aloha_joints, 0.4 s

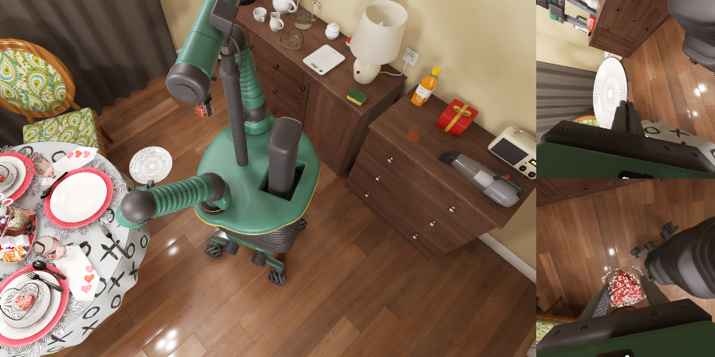R joints 18 7 11 136 -2 37 -71, 350 -232 202, 0 0 -100, -91 40 0, 62. L joints 75 40 34 137 56 41 -68, 384 206 180, 42 -73 -55, -27 47 -84, 4. Torso joints 687. Base. Camera -322 589 1436, 17 -43 -89, -92 -38 0
[1.314, 0.701, 0.598, 2.385, 0.980, 0.719, -1.192, 0.03, 0.314, 0.126, 0.197, 2.371, -0.039, 0.645, -1.242, 0.57, 0.687, 0.000, 0.000, 0.000]

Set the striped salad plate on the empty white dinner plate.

[1.324, 0.702, 0.599, 2.391, 0.980, 0.725, -1.202, 0.00, 0.318, 0.117, 0.196, 2.381, -0.033, 0.640, -1.251, 0.56, 0.687, 0.042, 0.013, 0.098]
